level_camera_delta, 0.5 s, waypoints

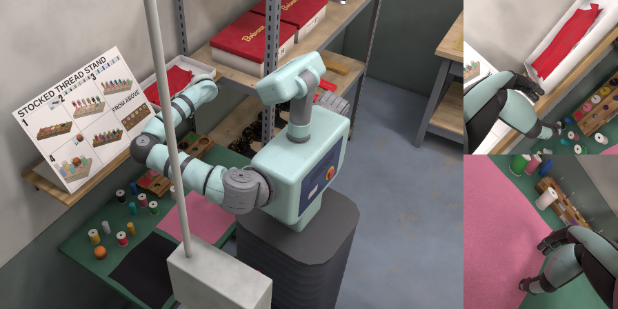R -104 1516 1251, 2 100 -1, -82 2 57, 54, tips 12 6 104, 17 72 105, 3 73 105. L -197 1074 1294, -11 99 8, 80 13 -59, 53, tips 12 -7 104, 18 -73 105, 3 -72 105. Base. Camera 1544, -2 71 71, 100 2 0

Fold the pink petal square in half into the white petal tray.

R501516500501500501499t500500500i500500500m500500500 L499499500501500501499t500500500i500500500m500500500 B500500500
